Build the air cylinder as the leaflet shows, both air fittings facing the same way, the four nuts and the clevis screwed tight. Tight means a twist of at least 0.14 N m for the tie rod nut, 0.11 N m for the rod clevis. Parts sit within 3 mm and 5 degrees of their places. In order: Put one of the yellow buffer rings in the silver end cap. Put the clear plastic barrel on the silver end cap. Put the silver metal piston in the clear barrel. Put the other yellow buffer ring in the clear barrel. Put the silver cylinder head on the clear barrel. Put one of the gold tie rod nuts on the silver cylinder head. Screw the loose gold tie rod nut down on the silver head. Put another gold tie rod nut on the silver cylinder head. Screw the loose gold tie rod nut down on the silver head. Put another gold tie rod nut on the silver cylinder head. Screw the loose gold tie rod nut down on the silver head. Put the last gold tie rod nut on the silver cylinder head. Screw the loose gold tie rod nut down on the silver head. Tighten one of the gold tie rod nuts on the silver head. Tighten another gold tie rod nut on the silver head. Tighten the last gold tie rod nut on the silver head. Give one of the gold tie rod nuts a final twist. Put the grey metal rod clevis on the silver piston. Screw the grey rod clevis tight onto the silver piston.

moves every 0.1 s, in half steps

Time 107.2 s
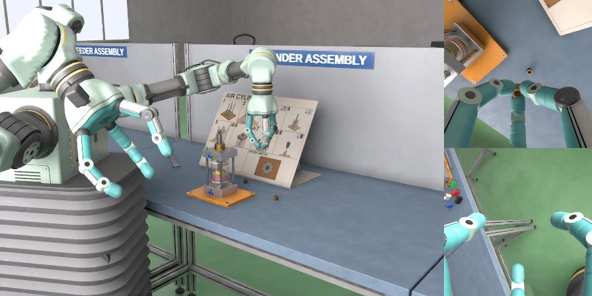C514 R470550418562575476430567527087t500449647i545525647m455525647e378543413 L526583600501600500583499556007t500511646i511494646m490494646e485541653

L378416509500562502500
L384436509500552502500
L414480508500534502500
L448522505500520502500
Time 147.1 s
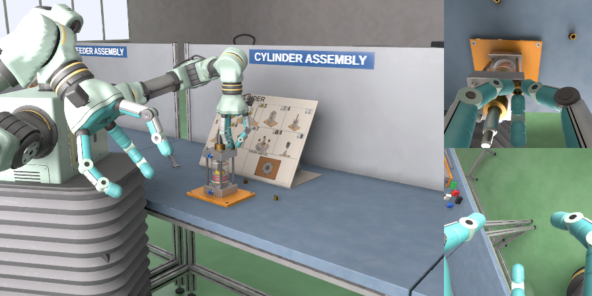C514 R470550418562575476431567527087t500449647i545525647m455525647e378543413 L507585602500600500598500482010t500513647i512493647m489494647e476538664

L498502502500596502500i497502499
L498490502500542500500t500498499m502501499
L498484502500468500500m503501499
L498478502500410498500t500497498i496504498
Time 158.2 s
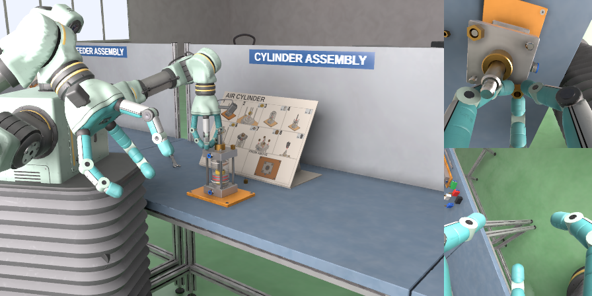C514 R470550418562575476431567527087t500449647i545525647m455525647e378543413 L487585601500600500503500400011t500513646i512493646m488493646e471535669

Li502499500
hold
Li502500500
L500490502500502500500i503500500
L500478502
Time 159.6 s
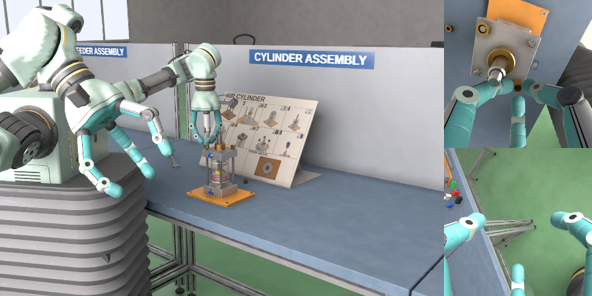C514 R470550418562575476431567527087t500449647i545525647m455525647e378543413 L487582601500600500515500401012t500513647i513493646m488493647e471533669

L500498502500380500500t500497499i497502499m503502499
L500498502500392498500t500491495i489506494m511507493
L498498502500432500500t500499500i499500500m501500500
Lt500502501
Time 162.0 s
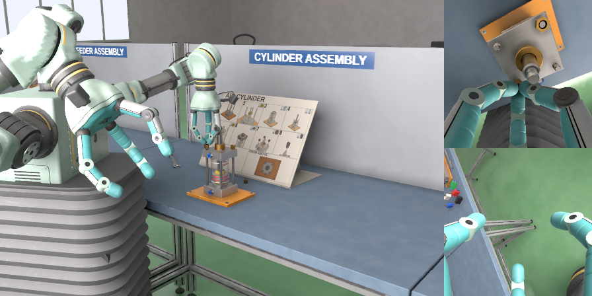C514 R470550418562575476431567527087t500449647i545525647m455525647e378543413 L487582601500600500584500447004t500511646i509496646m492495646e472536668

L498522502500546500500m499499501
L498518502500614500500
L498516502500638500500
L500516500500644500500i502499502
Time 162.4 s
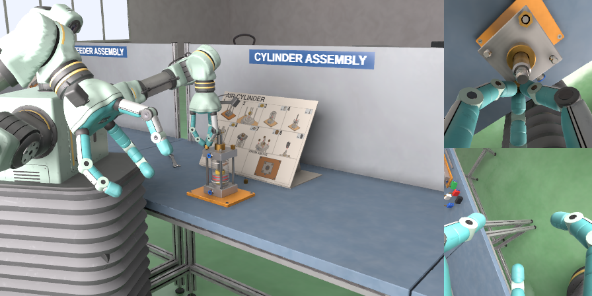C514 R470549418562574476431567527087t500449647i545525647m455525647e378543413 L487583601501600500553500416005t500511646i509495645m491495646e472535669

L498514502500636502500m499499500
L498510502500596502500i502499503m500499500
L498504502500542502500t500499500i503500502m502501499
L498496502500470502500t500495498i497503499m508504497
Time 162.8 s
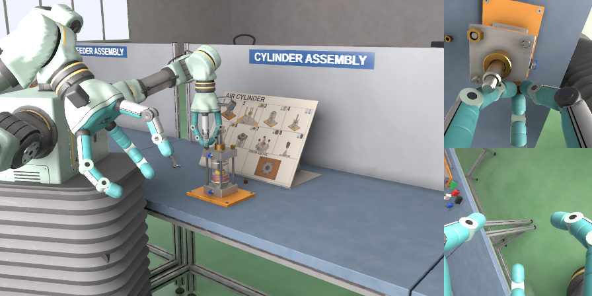C514 R470550418562575476430567527087t500449647i545525647m455525647e378543413 L487583601500600500496500400006t500511646i508494645m489494646e471533669

L498488502500412500500i497503498m508504496
L498490502500374500500i496503498
L498494502500362498500t500497499i496502498m506504497
L498498502500358500500t500503501i503498502m497498501
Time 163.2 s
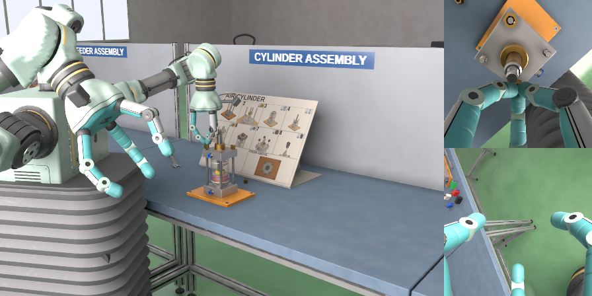C514 R471550418562575476430567527087t500449647i545525647m455525647e378543413 L487582601500600500556500417000t500508645i507496644m493496645e472535668

L498500502500374500500i503498502m497498502
L498510502500454500500t500503501
L498520502500548500500e498500504
L496520502500614500500
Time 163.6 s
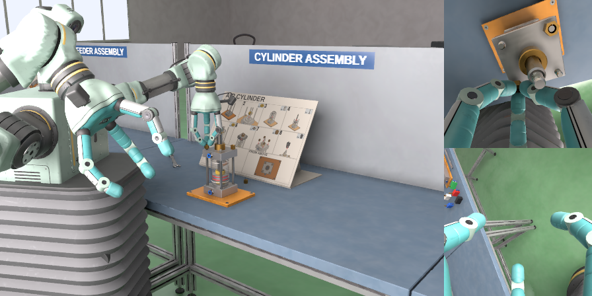C514 R470550418562575476431567527087t500449647i545525647m455525647e378543413 L487583601500600500582500443006t500511646i510494646m491495646e473537668

L498516502500636500500
L500512502500642500500
L500506502500636502500t500498500i498502500
L498494502500596500500i497503500
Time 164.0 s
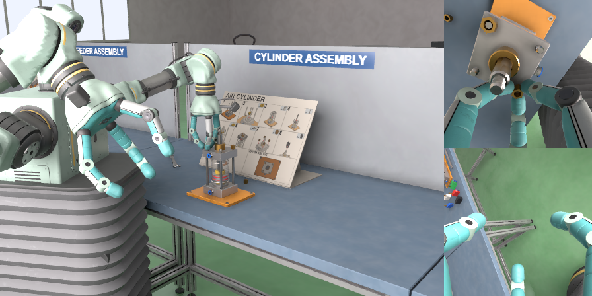C514 R471550418562575476430567527087t500449647i545525647m455525647e378543413 L487585601500600500513500401011t500513647i512493647m488494648e472535669

L498488502500540500500t500497499i497503499
L498482502498466500500m504501499
L498476502498408500500i497504498m504501498
L498482502500372500500m505501498
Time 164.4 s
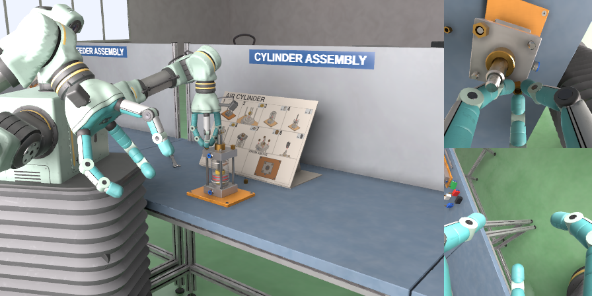C514 R471550418562575476430567527087t500449647i545525647m455525647e378543413 L487583601500600500508500400010t500513647i511493648m488493648e471534669

L498490502500362500500t500497499i497503498m504501498
L498498500500360500500t500501500i500500499m500501500
L498502502500374500500i501499500m499500500
L498512502500454500500m498500501
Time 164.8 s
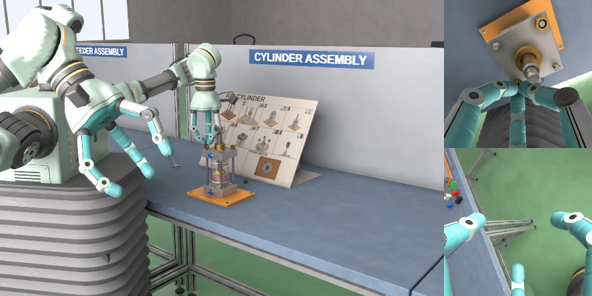C514 R470550418562575476431567527087t500449647i545525647m455525647e378543413 L487582601500600500584500446004t500511646i509496646m492495646e472536668

L498522502500546500500
L498520502500612500500
L498516502500638500500
L500516500500644500500t500499500i501499502m500499500
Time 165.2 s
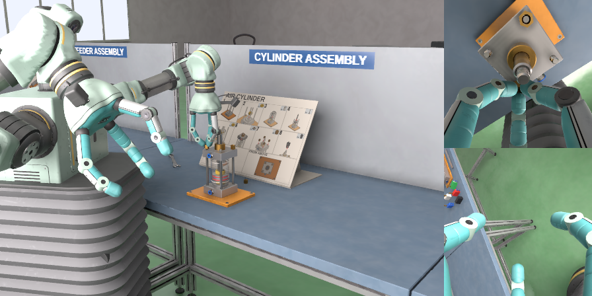C514 R470549418562574476431567527087t500449647i545525647m455525647e378543413 L487583601501600500554500416006t500512647i509495644m490495647e472536669

L500514500500638502500i502499503e496486498
L498510500500596502500
L498504502500542502500i503499504
L496496502500468500500
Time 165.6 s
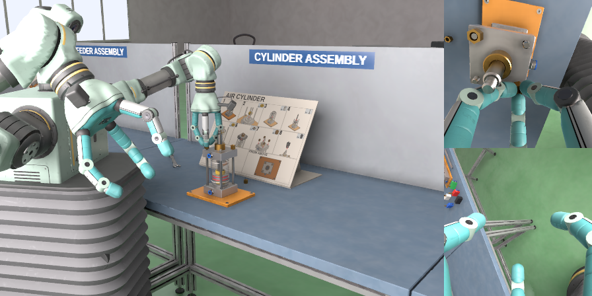C514 R470550418562575476430567527087t500449647i545525647m455525647e378543413 L487583601500600500495500400006t500511647i508494645m489494647e471533669

L496490502500410500500i504499504m502500500
L496492502500374500500i504499503
L498494502500370500500i501500501
L498496502500408500500i499501498
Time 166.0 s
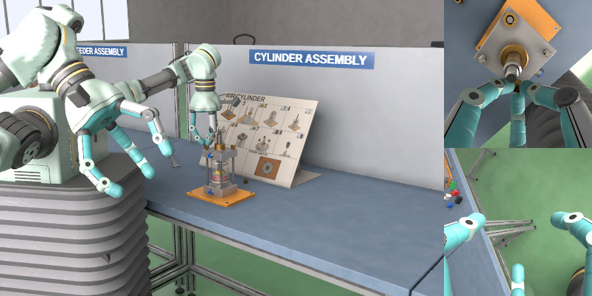C514 R471550418562575476430567527087t500449647i545525647m455525647e378543413 L487582601500600500555500417008t500511647i512493649m491494647e472534668

L498498502500454500500i498501498
L498498502500486500500
hold
hold
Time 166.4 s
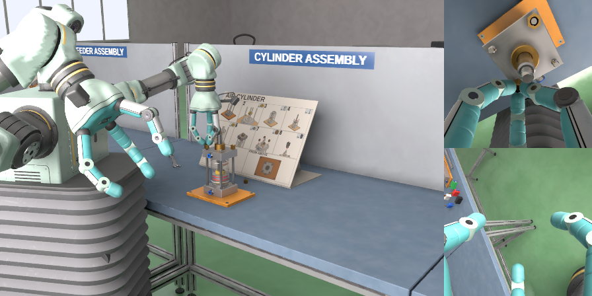C514 R470550418562575476431567527087t500449647i545525647m455525647e378543413 L487582601500600501571500430006t500511647i510494647m491494647e472535668

L498498502500452500500
L498500502500420500500
L498510502498466500500
L498522502500550500500
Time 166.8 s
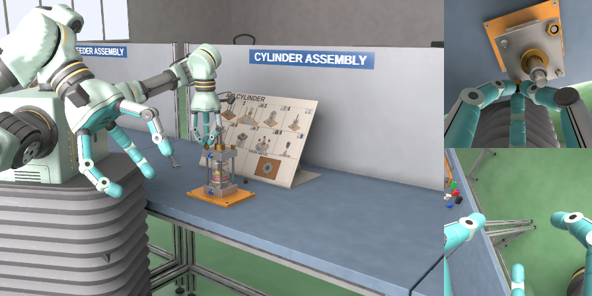C514 R470550418562575476431567527087t500449647i545525647m455525647e378543413 L487583601500600500588500453006t500511647i510494647m491494647e473536668

L498518502500612500500m499500500
L498514502500636500500
L500510502500642500500i498502499
L500502502500636500500i497502498m502501499
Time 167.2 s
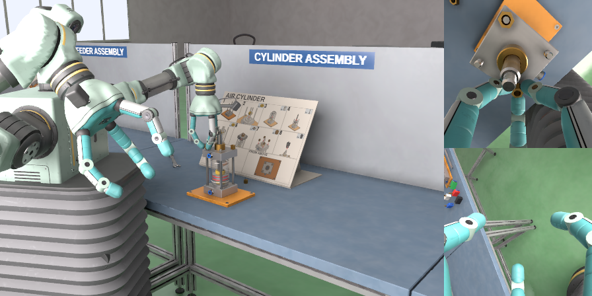C514 R470550418562575476430567527087t500449647i545525647m455525647e378543413 L487585601500600500533500406011t500513647i512493648m488493647e472536669

L498494502500594500500i497503498
L498488502500540500500i497503498m504502498
L498482502498466500500t500497499
L498476502498408500500i497504498
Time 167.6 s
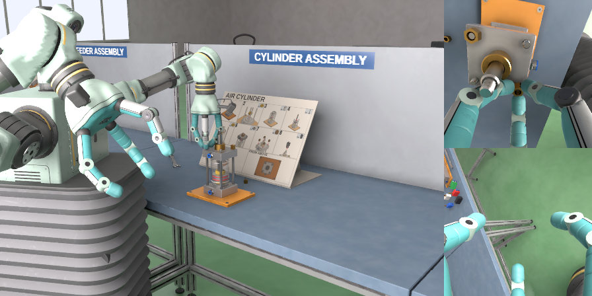C514 R470550418562575476430567527087t500449647i545525647m455525647e378543413 L487584601500600501496501400010t500513648i511493647m488494647e471534669

L498482502500374500500t500496498m505502498e502498496
L498492502500362500500t500498499m503501499
L498498500500360500500t500501500i500499500m500499500
L498502500500374500500i501499501m498499501
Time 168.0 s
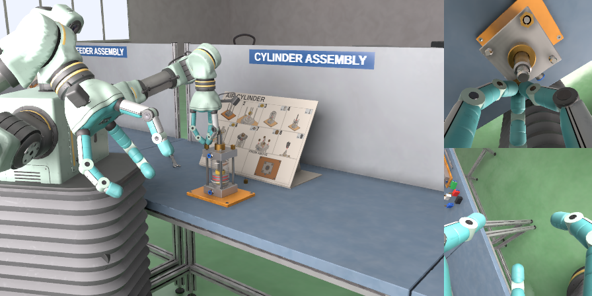C514 R470550418562575476431567527087t500449647i545525647m455525647e378543413 L487582601500600500572500431003t500510646i508496646m492495646e472535669

L498512502500454500500
L498522502500546500500i501499501
L498520502500612500500
L498518502500638500500
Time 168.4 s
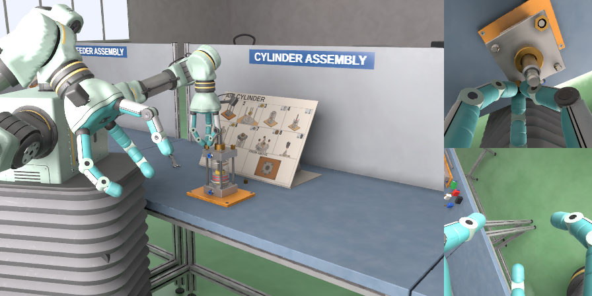C514 R470549418562574476431567527087t500449647i545525647m455525647e378543413 L487583601501600500570500429005t500511646i508495645m490495646e472535669

L498516500500644500500i502499502
L498514500500638502500i503499503
L498510502500596502500m501499500
L498504502500542502500i504499504
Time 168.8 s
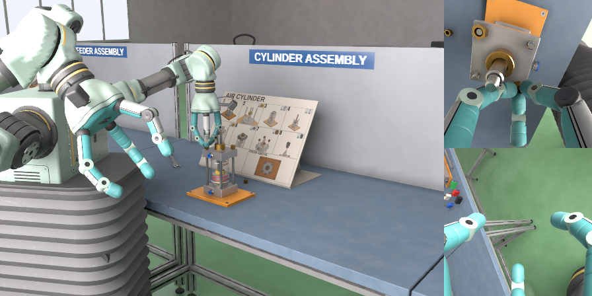C514 R470550418562575476430567527087t500449647i545525647m455525647e378543413 L487583601501600500499500400006t500511646i507494644m489494647e471533669

L498496502500470502500
L498490502500412502500i505499504m502500500
L498492502500374500500i505499503
L496494502500360500500i501500500
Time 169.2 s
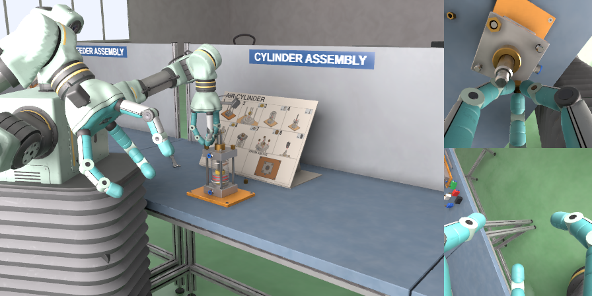C514 R471550418562575476430567527087t500449647i545525647m455525647e378543413 L487582601500600500537500407008t500511646i512494648m491494647e472534668

L496496502500358498500i498501499
L496500502500374500500i498501498m499500500e506510496
L498510502500456500500
L500522502500548500500i499500499
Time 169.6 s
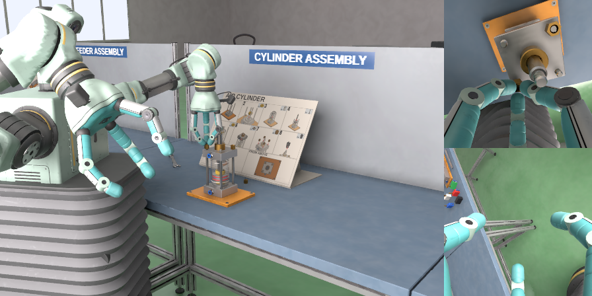C514 R470549418562575476431567527087t500449647i545525647m455525647e378543413 L487583601500600500588500453006t500511646i510495647m490494647e472536668

L498520502500612500500
L498514502500636500500
L498508502500642500500m502501499
L498500502500636500500t500498500
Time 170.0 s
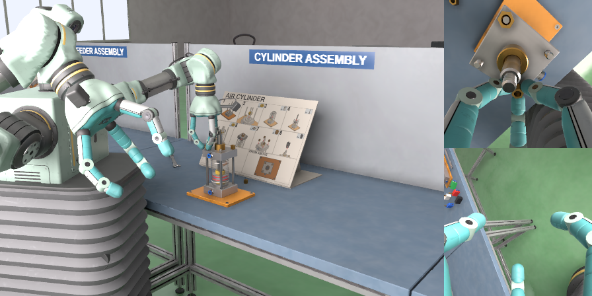C514 R471550418562575476430567527087t500449647i545525647m455525647e378543413 L487585601500600500533500406010t500513647i512493647m488494647e472535669

L498494502500594500500i497502499m503501499
L498488502500540500500t500497499i497503499
L500480502500466500500m504502499
L500476502498408500500t500496498i497504498m504502498
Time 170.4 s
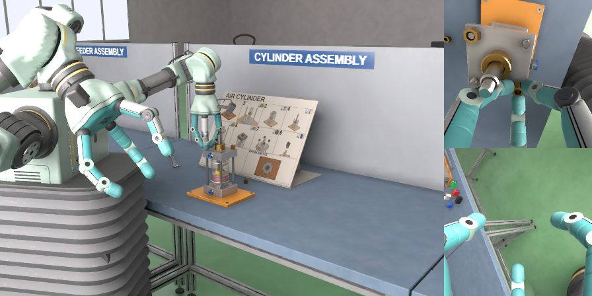C514 R470550418562575476430567527087t500449647i545525647m455525647e378543413 L487584601500600501495501400010t500513648i511492648m488494647e471533669

L498482502498372500500t500496498i496504498m505502498
L498492502500360500500i498502499
L498498502500358500500t500501500i501499500m500499500
L498502500500374500500m498499501e506508496
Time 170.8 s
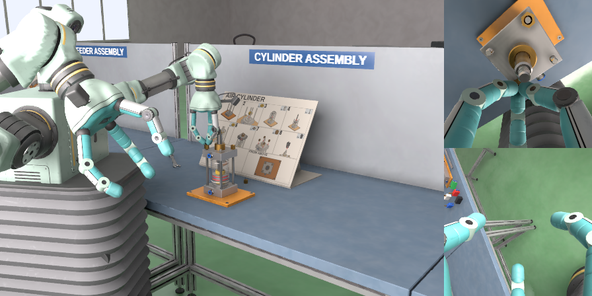C514 R470550418562575476431567527087t500449647i545525647m455525647e378543413 L487582601500600500573500431002t500510646i508496646m493495646e472535669

L498512500500456500500
L498522502500548500500
L498520502500614500500
L498516502500638500500
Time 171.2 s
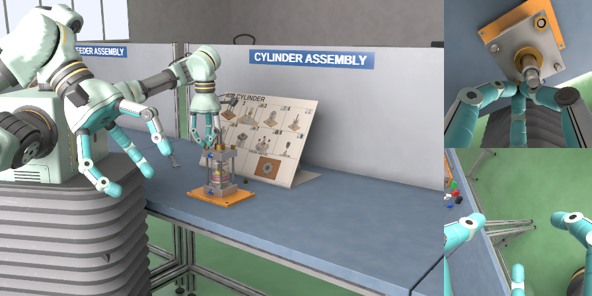C514 R470549418562574476431567527087t500449647i545525647m455525647e378543413 L487583601500600500570500429006t500511646i509494645m490495647e472535669

L500514502500644500500t500500501i501500502
L500512502500636500500
L498504502500596500500
L498490502500540500500i498502500
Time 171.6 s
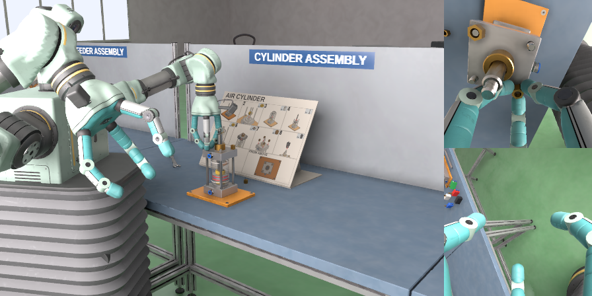C514 R471550418562575476430566527087t500449647i545525647m455525647e378543413 L487585601500600500499500400011t500513648i510492647m488494648e471534669

L498480502500468500500t500498499m504501498
L498476502500410500500t500497498i499504499
L498482502500374500500m504501498
L498492500500368500500i498502499
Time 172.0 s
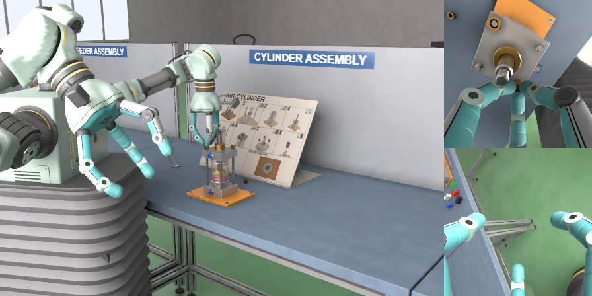C514 R470550418562575476431567527087t500449647i545525647m455525647e378543413 L487582601500600500537500407006t500511646i510495647m491494646e471533669

L498498502500406500500i499500499m500500501
L498500502500452500500t500501501m499500501
Li500499500
L498498502
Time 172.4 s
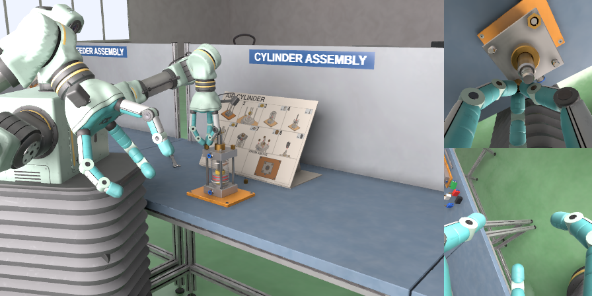C514 R470550418562575476430567527087t500449647i545525647m455525647e378543413 L487582601500600500571500430006t500511647i509495646m491494647e472535668

hold
L498498502500492500500
L498498502500452500500
L498500500500422500500
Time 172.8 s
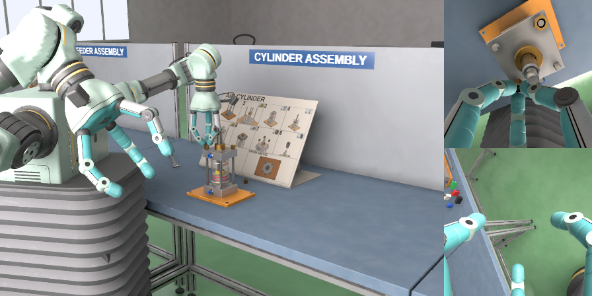C514 R470550418562575476431567527087t500449647i545525647m455525647e378543413 L487582601500600500581500442006t500512647i509495647m491494647e472535668

L498510500500470500500
L498522502500550500500
L498520502500614498500
L498516502500638500500
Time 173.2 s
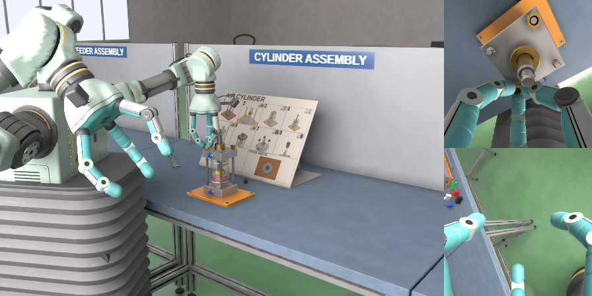C514 R470549418562575476431567527087t500449647i545525647m455525647e378543413 L487584601501600500562500422010t500513648i511493647m489494647e472536669

L500512502500644500500t500499499i500501500m501500499e494488502
L500502502500636502500t500497499e494482500
L498494502498594500500t500497499i498503499
L498488502500540500500t500497499i498503499m503501499
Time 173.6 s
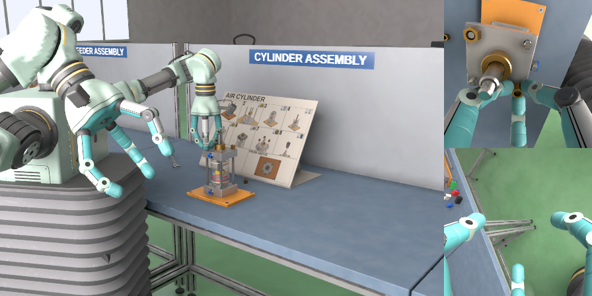C514 R470550418562575476430567527087t500449647i545525647m455525647e378543413 L487585601500600500495500400011t500513648i511492648m488494647e471534669

L498480502500466500500t500497498i498504498m504501498
L500476502500408500500t500496498i498505498
L498482502500372500500i497504498
L498492502500360500500t500499499i498502499
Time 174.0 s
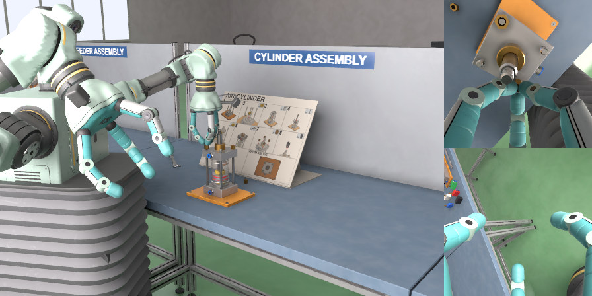C514 R470550418562575476431567527087t500449647i545525647m455525647e378543413 L487582601500600500547500412004t500510646i509496646m491494646e471533669

L498498502500358500500t500501500i500499500m500500501
L498502502500374498500t500502501m499500501
L498512502500456500500i501498501
L498522502500548500500
